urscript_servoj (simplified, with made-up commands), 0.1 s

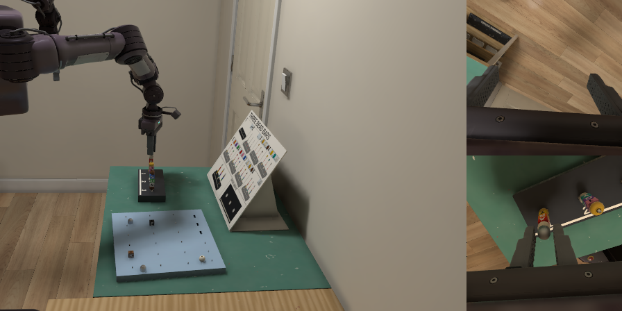R joints 96 -1 -127 61 -59 22 21, 564 -15 120, 0 0 -100, -70 -71 0, 22. L joints 3 122 0 127 -72 27 131, 351 374 321, 0 0 -100, 0 100 0, 110. Torso joints 808. Base. Camera -267 -1477 764, 59 72 -36, 79 -61 8
right: servoj([1.6750, -0.0251, -2.2167, 1.0698, -1.0278, 0.3846, 0.3741])
right: rq_move(205)
left: servoj([0.0573, 2.1234, -0.0009, 2.2238, -1.2576, 0.4651, 2.2828])
left: rq_move(0)
set_torso([0.808])
set_base([0.000, 0.000, 0.0000])

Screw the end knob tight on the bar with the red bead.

right: servoj([1.6749, -0.0288, -2.2254, 1.0707, -1.0188, 0.3876, -0.0902])
left: servoj([0.0549, 2.1202, -0.0047, 2.2250, -1.2551, 0.4600, 2.2831])
set_torso([0.810])
set_base([0.000, 0.000, -0.0001])
